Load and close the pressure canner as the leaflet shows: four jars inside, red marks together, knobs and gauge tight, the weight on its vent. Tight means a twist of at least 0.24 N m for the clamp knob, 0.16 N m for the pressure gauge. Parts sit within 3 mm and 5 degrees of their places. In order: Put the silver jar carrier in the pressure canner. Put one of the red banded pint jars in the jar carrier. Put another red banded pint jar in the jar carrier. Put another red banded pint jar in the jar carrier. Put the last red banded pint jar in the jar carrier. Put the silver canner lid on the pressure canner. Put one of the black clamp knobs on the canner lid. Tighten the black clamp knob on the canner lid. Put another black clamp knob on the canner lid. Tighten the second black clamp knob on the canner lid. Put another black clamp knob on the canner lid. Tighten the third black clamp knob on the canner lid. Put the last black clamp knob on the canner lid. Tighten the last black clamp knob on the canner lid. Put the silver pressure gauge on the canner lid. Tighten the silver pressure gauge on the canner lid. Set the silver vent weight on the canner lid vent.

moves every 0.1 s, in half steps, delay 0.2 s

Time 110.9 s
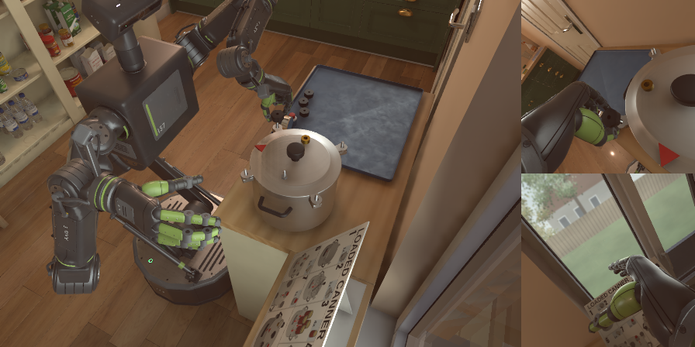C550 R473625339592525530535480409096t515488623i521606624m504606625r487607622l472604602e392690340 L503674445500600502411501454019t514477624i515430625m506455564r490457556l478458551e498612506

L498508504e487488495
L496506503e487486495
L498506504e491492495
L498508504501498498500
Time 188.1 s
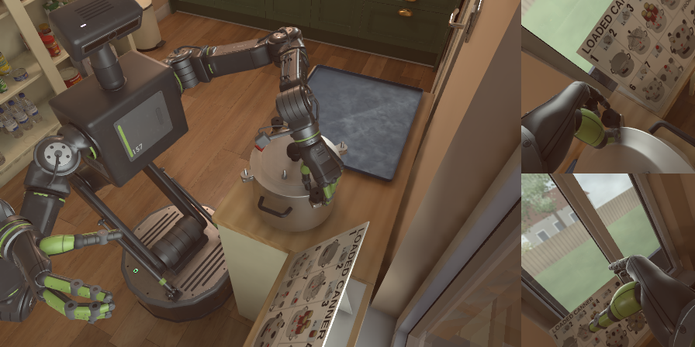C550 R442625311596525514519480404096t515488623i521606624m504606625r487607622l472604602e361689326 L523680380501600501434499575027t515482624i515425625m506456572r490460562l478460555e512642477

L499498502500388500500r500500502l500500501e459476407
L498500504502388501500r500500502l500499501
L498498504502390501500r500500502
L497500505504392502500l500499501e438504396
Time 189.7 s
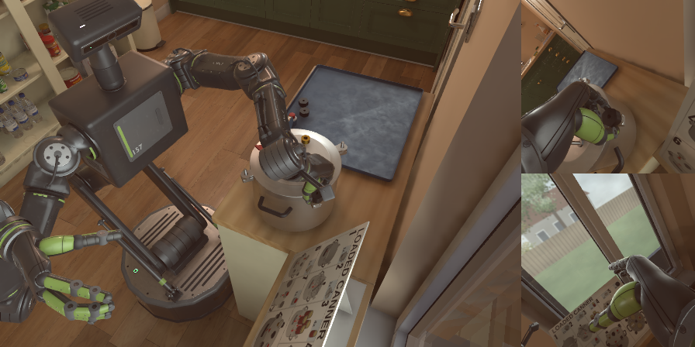C550 R442625311596525514519480404096t515488623i521606624m504606625r487607622l472604602e361689326 L523681380499600503424501436018t515476625i514430626m507457574r490460566l478461559e493637439

L499496502500600500500m500500497r500500497e544478587
L499498502499610502500t501484496i503517496m500500497r500500497l501499498
L499498502499610502500i502517496m500500497l501499498
L499498502499610502500m500500497r500500497l500499498
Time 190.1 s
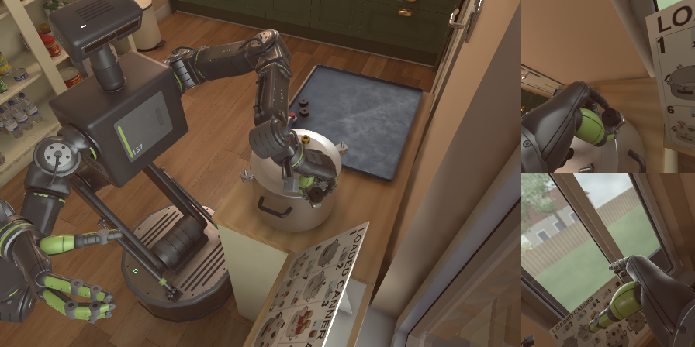C550 R442625311596525514520480404096t515488623i521606624m504606625r487607622l472604602e361689326 L523681380500600503400500494017t515475624i515431625m507457570r490460562l479461556e500631453

L497498501499610502500m500500497l500500498
L497498501499604502500m500500497r500499497l500500498
L497498501499598502500e522540548
L497498501499596502500m500499497r500499498l500499498
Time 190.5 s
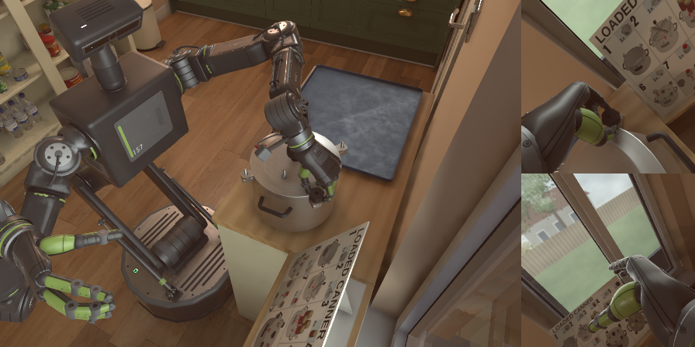C550 R442625311596525514520480404096t515488623i521606624m504606625r487607622l472604602e361689326 L523681380501600503427498569017t515475624i514431625m507456566r490460559l479460553e509636473

L499498502499594502500
L497498501500594500500
L496498503500596500500m500499499r500499499l500499499e504564454
L496500503499598502500
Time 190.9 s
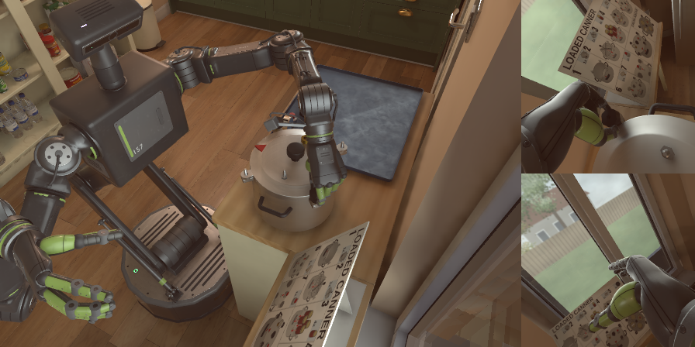C550 R442625311596525514519480404096t515488623i521606624m504606625r487607622l472604602e361689326 L523681380500600502490498599017t515475624i514431625m507456563r490459557l478459551e513645479

L496500503499592502500
L496500503500586500500r500499499
L495500504500568500500
L495500504503536499500
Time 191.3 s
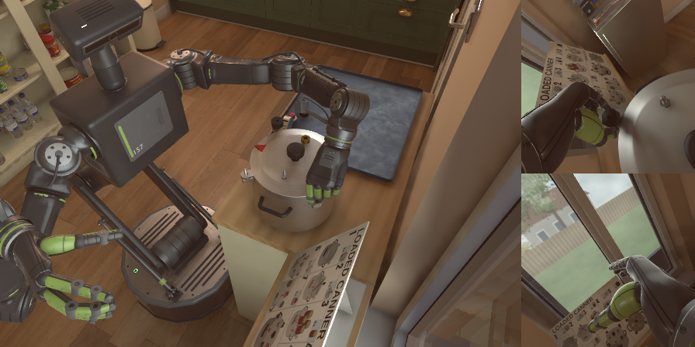C550 R442625311596525514519480404096t515488623i521606624m504606625r487607622l472604602e361689326 L524680380500600500556500583018t515476624i515432625m507455562r490458556l478458551e512654466

hold
hold
L497498505501500498500t501486497i502512497
L498496504501494498500t501495499i501505499
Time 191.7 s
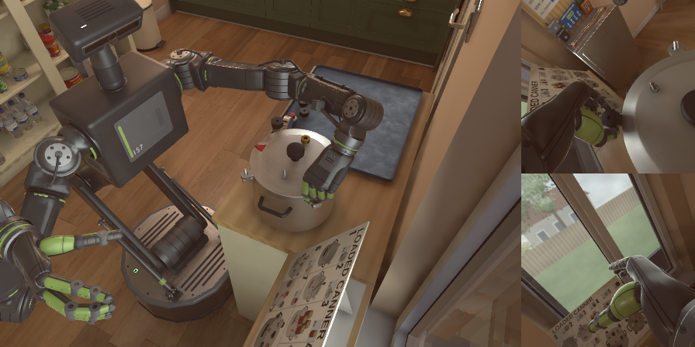C550 R442625311596525514519480404096t515488623i521606624m504606625r487607622l472604602e361689326 L523680379500600500574500567018t514477624i515432625m507455562r490457556l478458551e508653456

L498496504501470498500t500501500i500499500
L500496504501440498500t501503500i500497500
L502496505499418497500t501504500i500495500e528502588
L500498504498406499500t502505500i500493500m500501505r500502503l500501501
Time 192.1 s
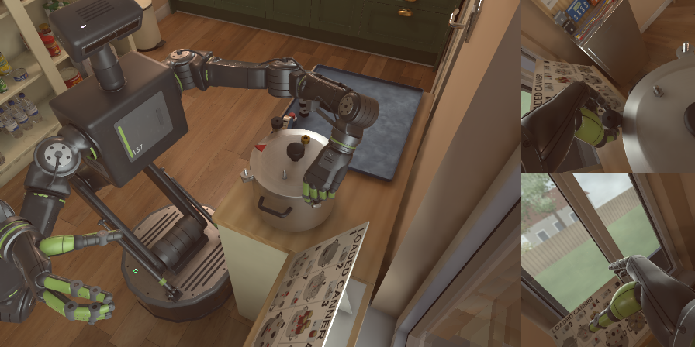C550 R442625311596525514519481404096t515488623i521606624m504606625r487607622l472604602e361689326 L523680379501600500563499578021t513479624i515431625m507455562r490457556l478458551e510654459

L501498503498402499500t501502500i500494500m500501506r500502506l501502505
L500498500498402499500i500497500m500500506r500501505l500502504
L499496502499402502500m500500506r500500503l501501506
L499496502499404502500m500501505r500500502e491458500
